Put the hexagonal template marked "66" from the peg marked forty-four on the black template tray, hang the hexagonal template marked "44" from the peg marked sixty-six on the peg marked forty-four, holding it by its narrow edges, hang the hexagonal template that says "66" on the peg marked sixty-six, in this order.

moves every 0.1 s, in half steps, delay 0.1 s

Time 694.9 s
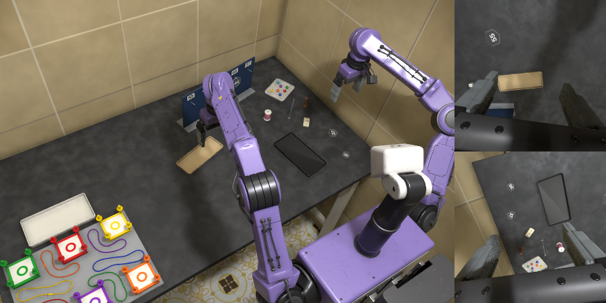C552 R614741506500600500414500448094e674710452 L506752461500600500415500448094e531704382

hold
R500496500 L500496500
R500490500e500490500 L500490500e500490500
R500478500e500478500 L500478500e500478500
R501466498e502464501 L500466500e500464500
R501454498e500454500 L501454498e500454500
R501442498e498446499 L501444498e500450500
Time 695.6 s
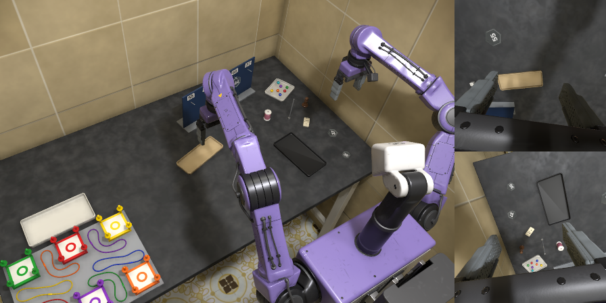C552 R614736506500600500414500448094e674705452 L506748462500600500415500448094e531699382

R500436500e494442498 L500436500e500448500
R498436499e494442498 L500436500e499446502
R500440500e496442499 L500440500e499446502
R500444500e500444500 L500444500e500446500
R500444500e500446500 L500444500e500446500
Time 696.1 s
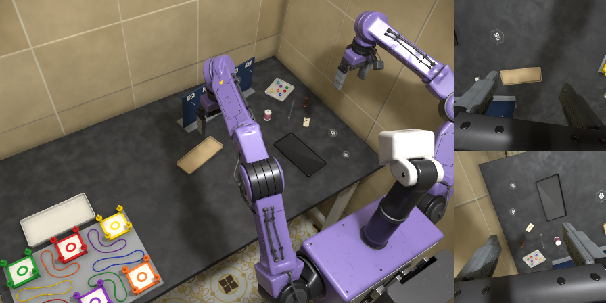C552 R614725506500600500414500448094e673693451 L506736461500600500415500448094e531688382

R500446500e502446501 L500448500e500446500
R500446500e500446500 L500446500e500446500
R500444500e500446500 L500444500e500446500
R500446500e500446500 L500444500e500446500
R500444500e500446500 L500444500e500446500
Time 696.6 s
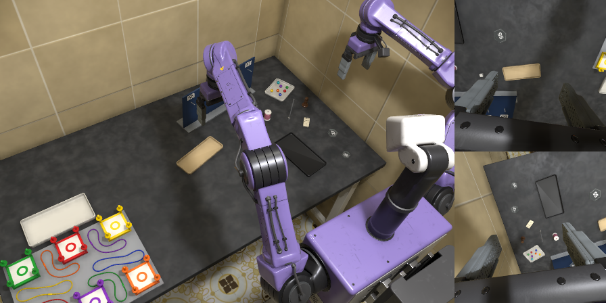C552 R614713506500600500414500448094e673682451 L506725462500600500415500448094e531677382

R500448500e502446501 L500448500e500444500
R500446500e502444501 L500446500e500444500
R500446500e502444501 L501446498e500442500
R501442498e500444500 L501442498e500444500
R501444498e500444500 L501444498e500446500
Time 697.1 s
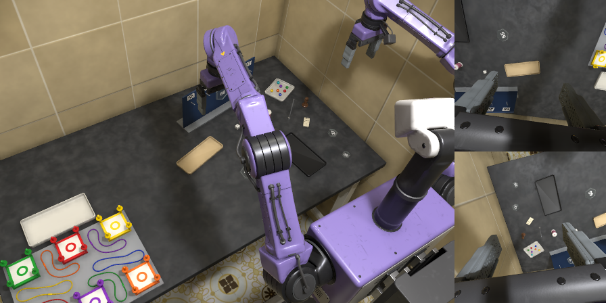C552 R614702506500600500414500448094e673671452 L506713462500600500415500448094e531665382

R501446498e500446500 L500446500e500446500
R500446500e500446500 L500446500e500446500
R500448500e500446500 L500448500e500446500
R500446500e500446500 L500448500e500446500
R500448500e502448501 L500450500e500446500
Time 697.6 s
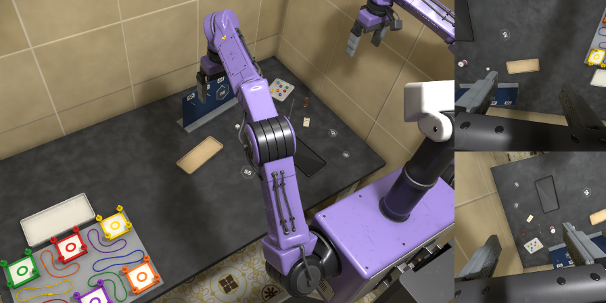C552 R614691506500600500414500448094e673659451 L506702462500600500415500448094e531654382

R500454500e503450503 L500454500e500444500
R500464500e505456504 L498464499e500450500
R500476500e504470501 L500476500e501466498
hold
L500494500
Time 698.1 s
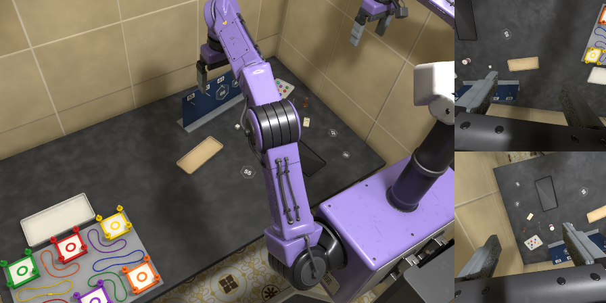C552 R614683506500600500414500448094e674651452 L506694461500600500415500448094e531645382

hold
hold
hold
hold
B501500503
B503500511
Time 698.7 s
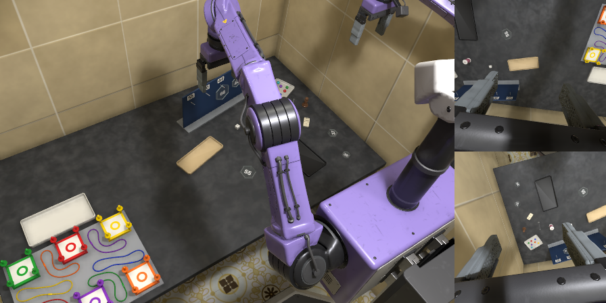C552 R614683506500600500414500448094e674651452 L506694462500600500415500448094e531645382

B505500521
R494500500 L496502499 B507500531
L494502498 B509500540
B511501548
B513501556
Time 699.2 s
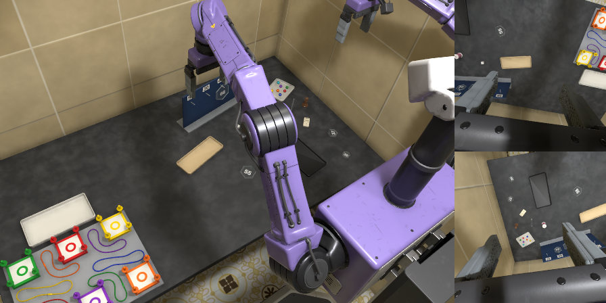C552 R594683509500600500421500439094e660651462 L492694451500600500421500438094e526645375

L497500497 B515501562
R498500499 B517501568
R496500499 B518501574
B519501579
B520502582
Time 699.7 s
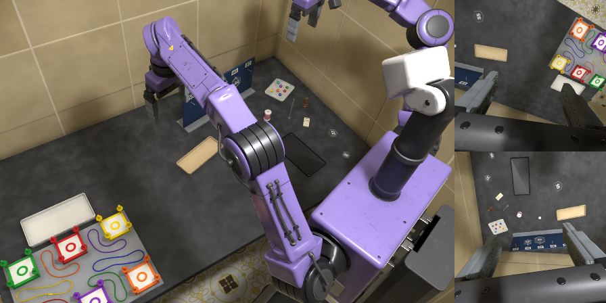C552 R556683507500600500437500423094e626651477 L469694429500600500437500422094e518645360

B520502585
B520502585
B520502584
B520502584
L501498498 B520502582
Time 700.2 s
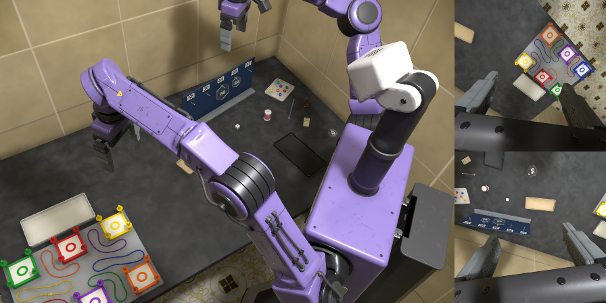C552 R506683491500600500463500407094e581651484 L446694390500600500464500407094e515645339

B519502578
B518501574
B516501569
L504498501 B515501563
B514501557
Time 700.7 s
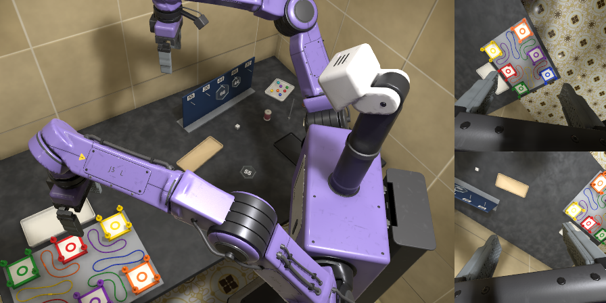C552 R467683465500600500489500401094e543651479 L437694352500600500490500401094e516645322

B512501549
B509501540
R503500503 L501500502 B507501531
R505498504 B505501522
L503498505 B503501513
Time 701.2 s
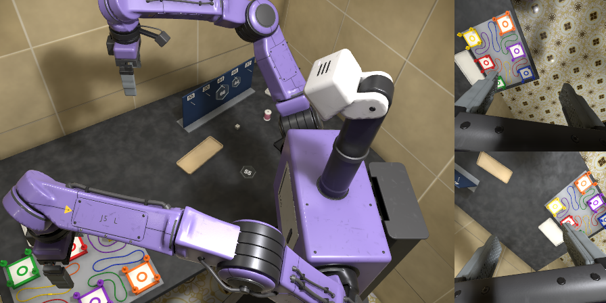C552 R449683446500600500504500400094e525651473 L436694330500600500505500400094e519645313

R503498505
L501498504
hold
hold
hold
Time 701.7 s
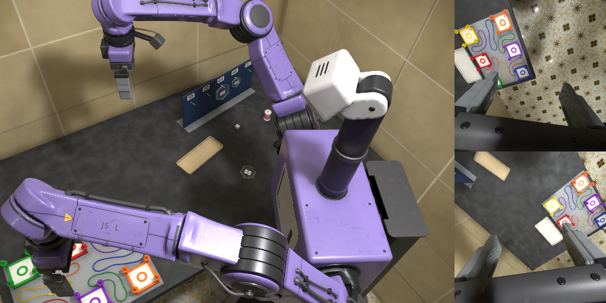C552 R448683445500600500506500400094e524651473 L437694328500600500507500400094e519645313

R501510502507498498500 B500500500
R503522511514496496500
R507544521524490490500
R508560531532488489500
R511572534539484486500
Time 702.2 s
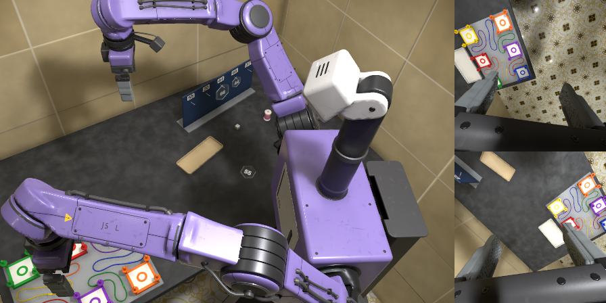C552 R449687447503600508509508401094e523651472 L437694328500600500506500400094e519645313

R514576539542482485500e487512502
R517578540542480483500e486514504
R521578542542480483500e488516507
R525578545542480483500e489516509
R528578546542480483500e490518512
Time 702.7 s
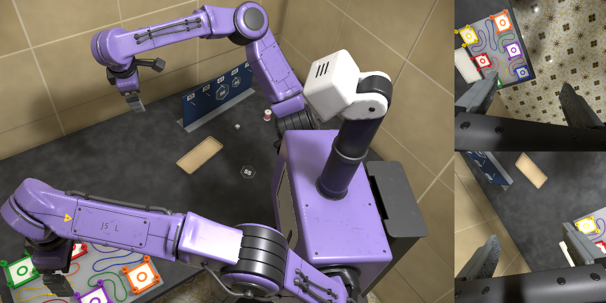C552 R452703455511592538524534409094e520654473 L437694328500600500506500400094e519645313

R532578547542478485500
R537580546542478485494
R540580547542478485500
R544578550540476483483e493522517
R546578551540476483500e492528519
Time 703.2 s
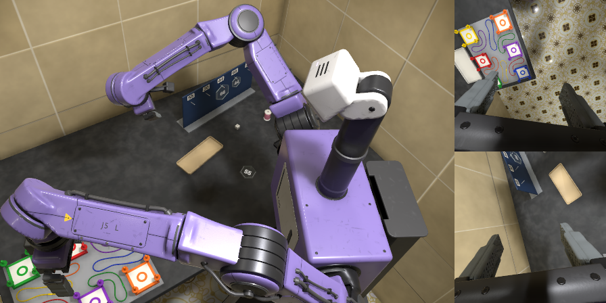C552 R459719465513575565542556428076e519658476 L437694328500600500506500400094e519645313

R549578554539476482500
R552578557540474485500
R554578557538474484500
R558578559539474482500e489532518
R562576560539474482500e487536517
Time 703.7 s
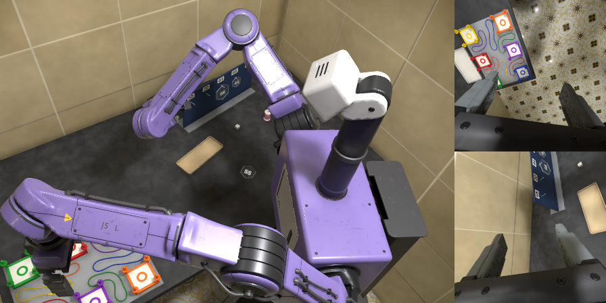C552 R469736477507552585560566455075e517664480 L437694328500600500506500400094e519646313

R565576563537474481500e485536514
R567576563537472481500e478526498
R568574566535472481500e472526490
R570572568535470481500e469534491
R571570573535470481500e468548497
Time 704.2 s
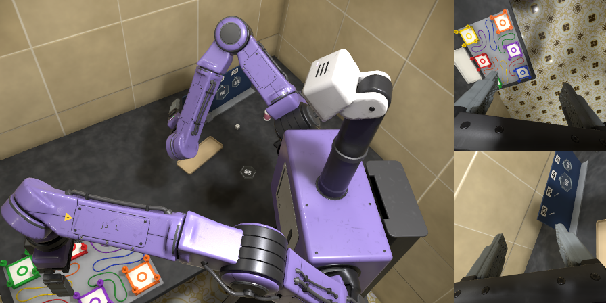C552 R484753491492525597576564489075e513671480 L437694328500600500506500400094e519645313

R572572575533470480500e455554483
R573570578533470478500e444562471
R573568579531470478500
R570564581530470475500
R569562585528470475500e477602502
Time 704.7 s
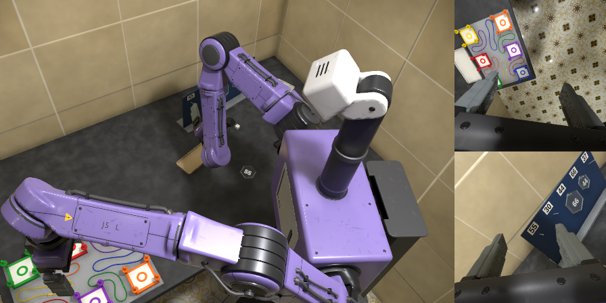C552 R498766506475506597583552518075e502685476 L437694328500600500506500400094e519645313

R566560588525470472500
R566558590523468471500
R559554592520468468500e515594521
R555550591518468468500e521584523
R547544591514468465500
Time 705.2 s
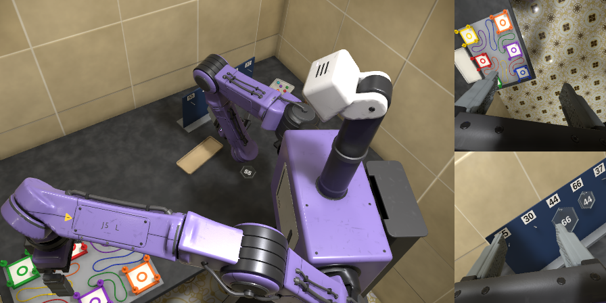C552 R511778524454496589584529545075e503705479 L437694328500600500506500400094e519645313

R541542589513468464500
R533536587508470465500
R525530578506474466500
R516522561503480474500
R509514542502486480500
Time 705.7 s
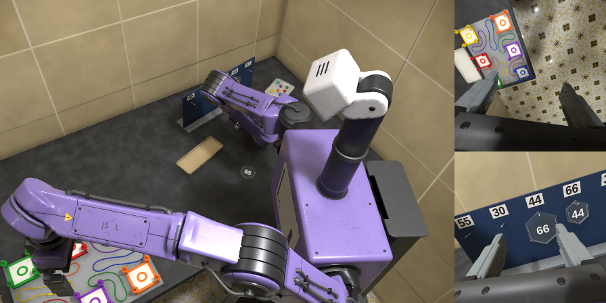C552 R519786542436503576576505564075e506719480 L437694328500600500506500400094e519645313

R504508522
hold
hold
hold
R493502508
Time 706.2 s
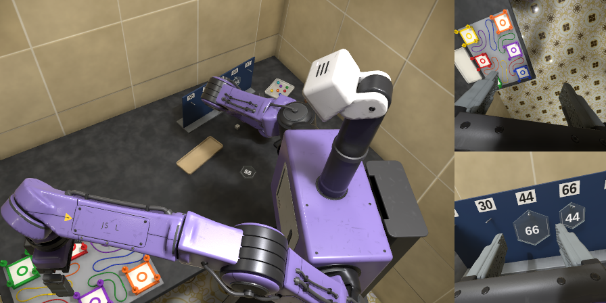C552 R520788546432507573573500568075e507721480 L437694328500600500506500400094e519645313

R486508519
R474512532502500501500
R468516539
R469512537501500502500e502510499
R473508530e502506501
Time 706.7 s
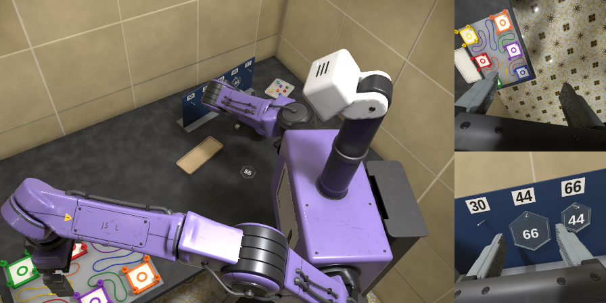C552 R515790552432506573573500568075e507724479 L437694328500600500506500400094e519645313

R482504520
R488500513
hold
hold
hold
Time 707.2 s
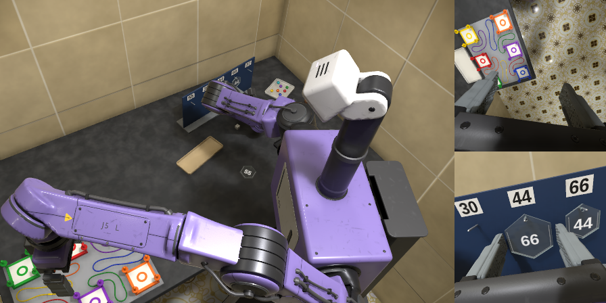C552 R512790555432506573573500568075e507724479 L437694328500600500506500400094e519646313

R500500500
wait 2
R500500500500502500460
R500500500500500500460
R500500500500500500460
R500500500500500500490
R502498499500500500490
R504498495500500500490
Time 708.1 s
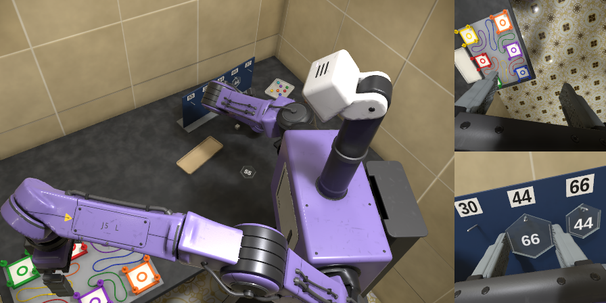C552 R512790555432506574574500568065e507724479 L437694328500600500506500400094e519646313

R509496490
R516494482
R524494476
R530494469501500498500
R537498465498496493500
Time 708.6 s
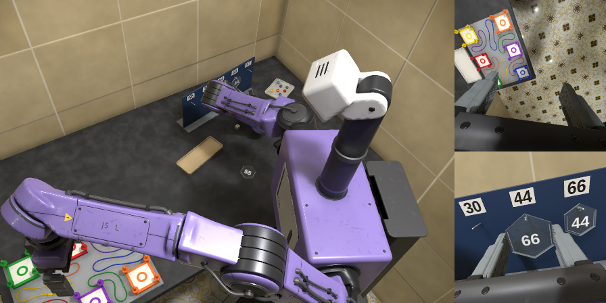C552 R515790552433506574574500568065e507723479 L437694328500600500506500400094e519646313

R548502458494490484500
R560506453491486474500
R567510449489482466500
R572510446488478461500e506512500
R574510445487476459500e506514500
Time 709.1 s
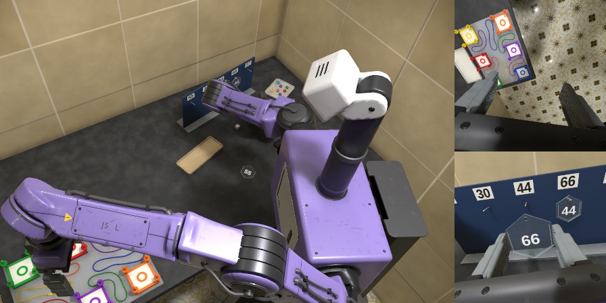C552 R527791542429523566566492574065e507725479 L437694328500600500506500400094e519646313

R576510445486476456500e508516500
R576510445486476456500
R574510446486476456500
R574508446486476456500
R574508446486478456500
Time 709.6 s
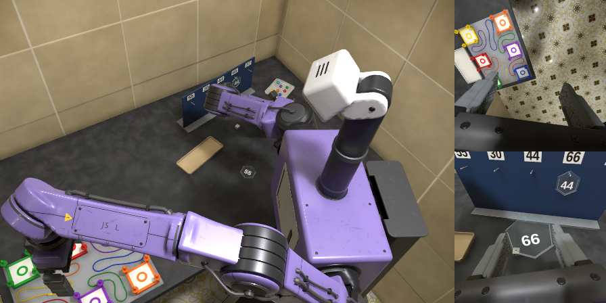C552 R541793531429548552550483585065e509729478 L437694328500600500506500400094e519645313

R576506447485478458500
R576508447485478458500
R576508447485478458500
R576508447486476456500
R576508447486476456500
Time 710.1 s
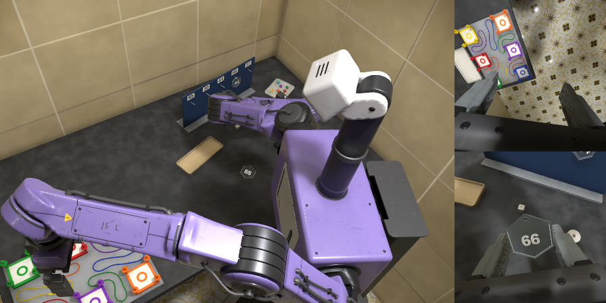C552 R556794520441573535530480593065e511737475 L437694328500600500506500400094e519645313

R576510445486476456500
R576512445486478456500
R578514448486478456500
R578516448486478456500
R580516446486478456500
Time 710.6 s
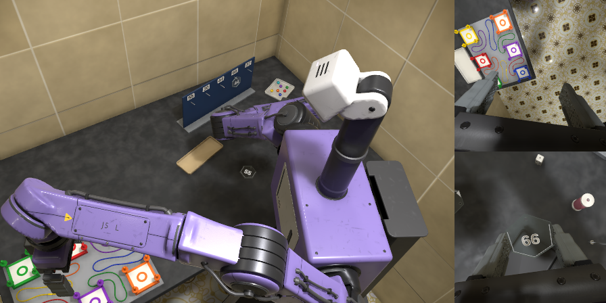C552 R572797509463591518509484598065e515749467 L437694328500600500506500400094e519645313

R580520446486478456500
R580522446485478458500e552576413
R578524448485478458500e565578398
R567522455487482465500e563566404
R554518464491486472500e549546425
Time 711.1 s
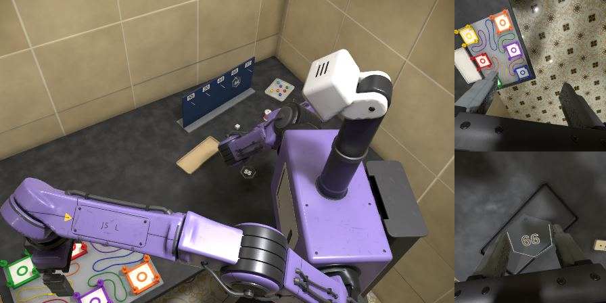C552 R590801497493600502488497599065e526764449 L437694328500600500506500400094e519645313

R534512477494492484500
R518508489
R506504495499498496500
hold
hold
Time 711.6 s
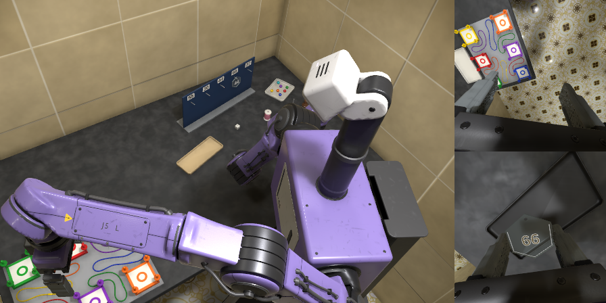C552 R594803494500600500484500599065e530767443 L437694328500600500506500400094e519646313

hold
R500510500
R499522502e517510478
R498540501e531516459
R498550501e534516454
